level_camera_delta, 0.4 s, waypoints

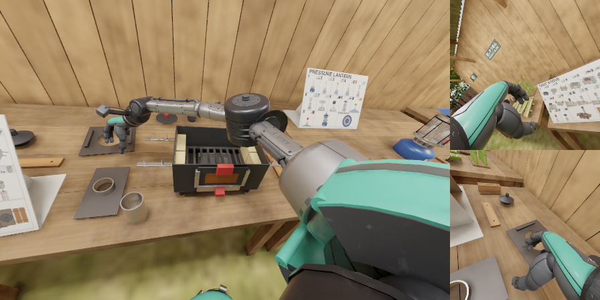R -331 451 455, -20 94 -27, -79 1 61, 67, tips 15 6 124, 24 87 125, 7 88 125, -10 40 66, -21 39 60. L -574 107 -106, -31 88 36, 59 47 -65, 47, tips 15 -16 124, 24 -77 125, 6 -77 126, -10 -40 66, -22 -39 59. Base. Head -43 32. Camera 533, 12 66 74, 99 -17 0

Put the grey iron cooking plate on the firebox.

R499501501500500500499t500500500i500500500m500500500r500500499l501500499 L499500501500500500501t500500500i500499500m500499500r500500500l500500500 B539495500
